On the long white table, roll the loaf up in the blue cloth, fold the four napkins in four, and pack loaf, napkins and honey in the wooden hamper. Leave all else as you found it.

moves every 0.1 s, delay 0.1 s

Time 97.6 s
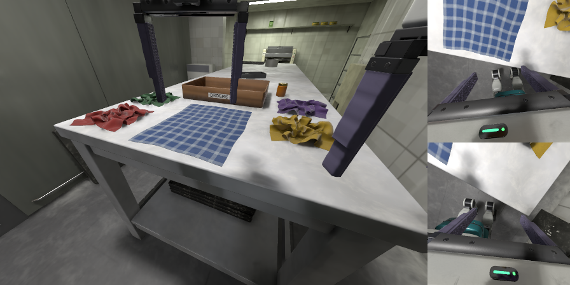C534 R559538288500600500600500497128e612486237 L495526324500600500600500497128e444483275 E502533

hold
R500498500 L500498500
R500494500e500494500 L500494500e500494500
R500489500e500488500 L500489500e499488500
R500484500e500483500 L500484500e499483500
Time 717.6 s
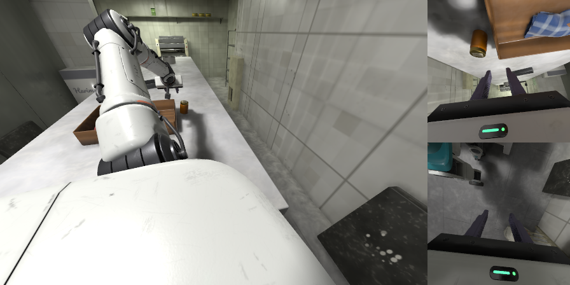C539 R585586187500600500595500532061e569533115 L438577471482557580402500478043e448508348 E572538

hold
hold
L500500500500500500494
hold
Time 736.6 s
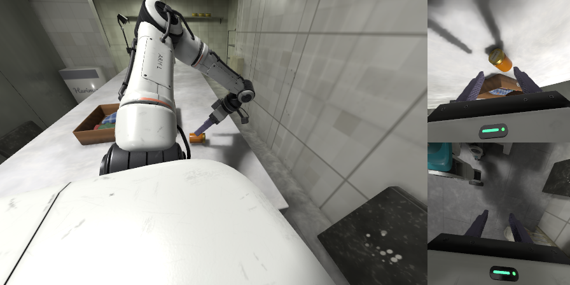C539 R585585187500600500595500532061e569532115 L487596396436573523464498407086e474506354 E572538

L503507499502485504500
L503507499501486504500
L503507499501486504497
L503506499501485504497
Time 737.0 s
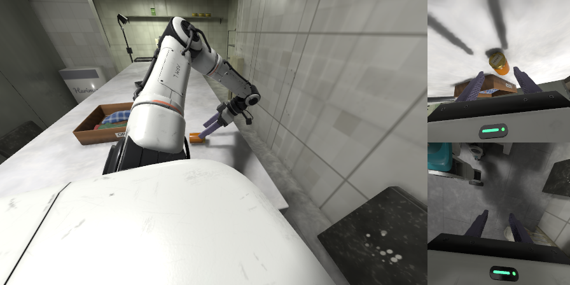C539 R585585187500600500595500532061e568532115 L489599395427568509487498401086e484512358 E572538

L504506499501486503500
L503504500501492502500
L501501500501498501497
L500500500501500500497
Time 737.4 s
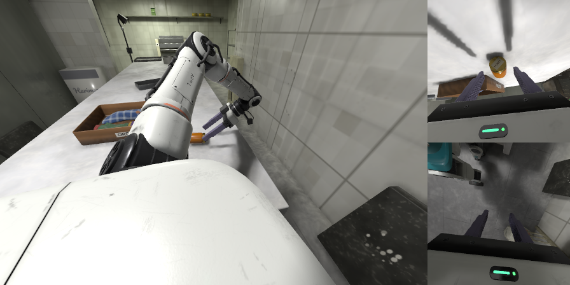C539 R585585187500600500595500532061e568532115 L490602395423564495506499400086e492518359 E572538

L500500500500500499497
L500500500
hold
hold
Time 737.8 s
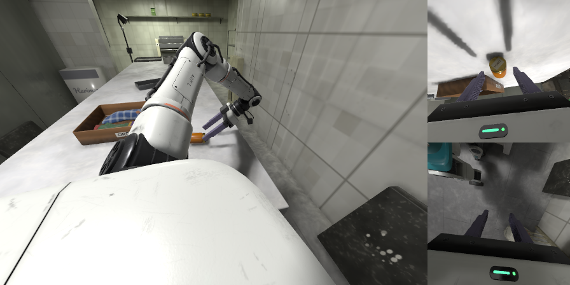C539 R585585187500600500595500532061e569532115 L490602395424564495506500400083e492518360 E572538

L495504500
L490508499500500500497
L488509499
L488509500501501500500
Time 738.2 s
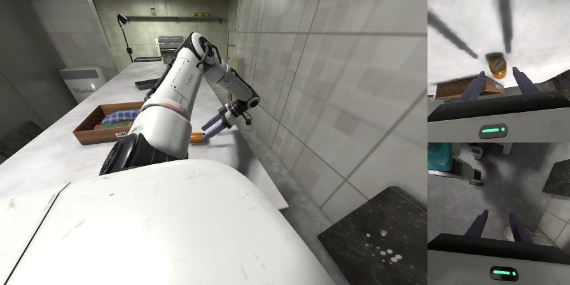C539 R585585187500600500595500532061e568532115 L488603395424564495506500400080e490518360 E572538

L489509499
L489509499
L489509499
L489509500500500500496
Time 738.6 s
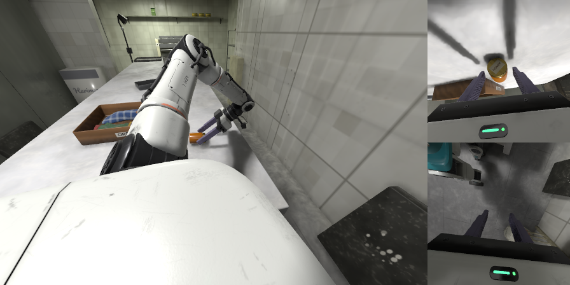C539 R585585187500600500595500532061e569532115 L483607395423564496505500400080e486519361 E572538

L488510500e497501501
L490509499e497501501
L494505499
hold
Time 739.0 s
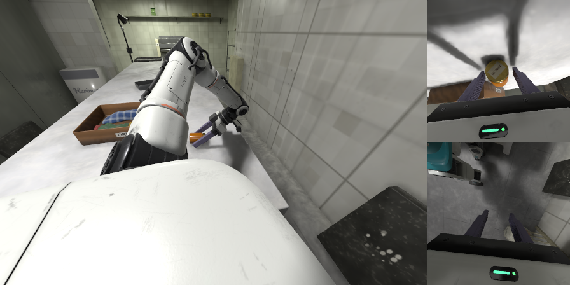C539 R585586187500600500595500532061e569533115 L478612394423564496505500400080e484520361 E572538

hold
hold
hold
hold
L500500500500500500492
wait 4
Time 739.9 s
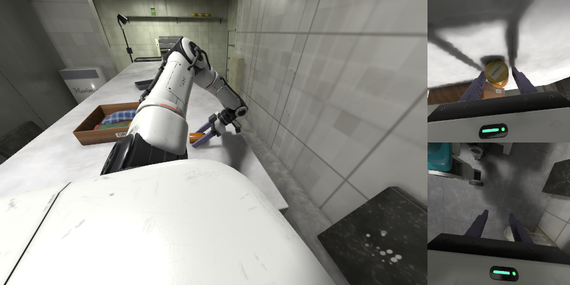C539 R585586187500600500595500532061e569533115 L478612394423564497505501400068e483521361 E572538

hold
L500500500500500500493
hold
hold
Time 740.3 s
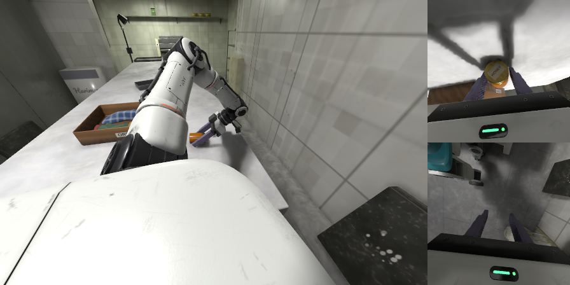C539 R585586187500600500595500532061e569533115 L478612394423564497505501400061e483521361 E572538

hold
L500500500500500500494
hold
hold
hold
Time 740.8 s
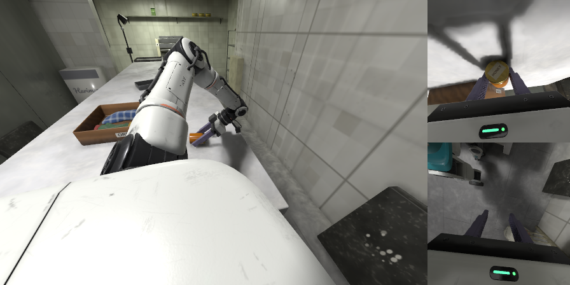C539 R585586187500600500595500532061e569533115 L478612394423564497505501400055e483521361 E572538

L500500500500500500495
hold
L500500500500500500490
L500500500500500500490
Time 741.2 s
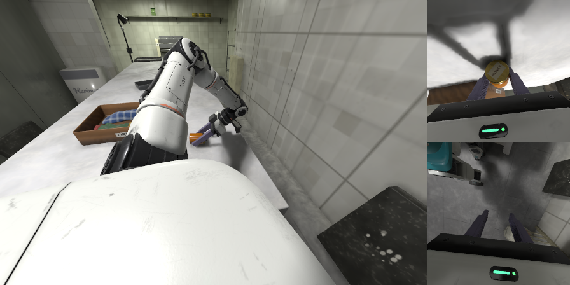C539 R585586187500600500595500532061e569533115 L478612394424564497505501400053e483521361 E572538

L500500500500500500490
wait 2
L500493500499500499500
L500487500499499498500
L500485500500499497500
L500487500500499495500
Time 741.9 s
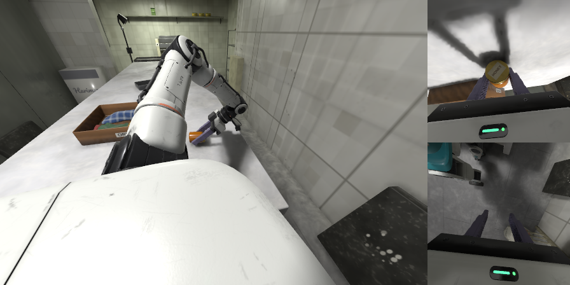C539 R585586187500600500595500532061e568533115 L478610394425566496506500400053e481519361 E572538

L501490501501498492500
L501493501501497490500
L500494501501497489500
L500495501501497489500
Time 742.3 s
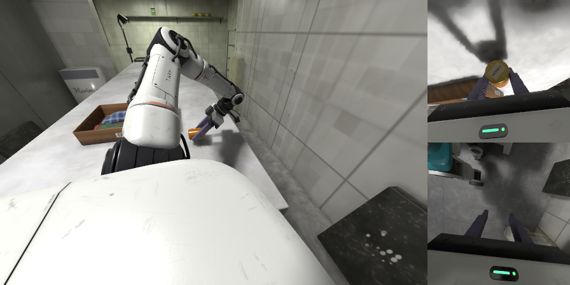C539 R585586187500600500595500532061e569533115 L478605394433574494508500400053e473515359 E572538

L500494501501497490500
L501494501501497490500
L501494501501497489500
L501494501501497488500
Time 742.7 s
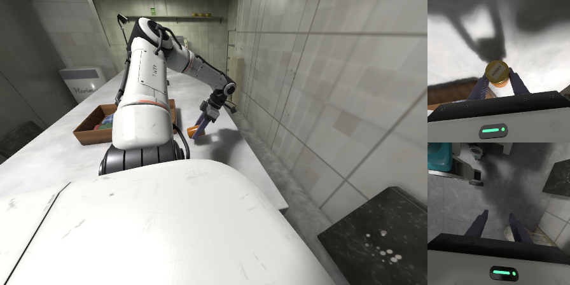C539 R585586187500600500595500532061e568533115 L478603395447584493513500401053e464511356 E572538

L501494501502497489500
L501496501503497489500
L500497502503497489500
L500497502502497489500
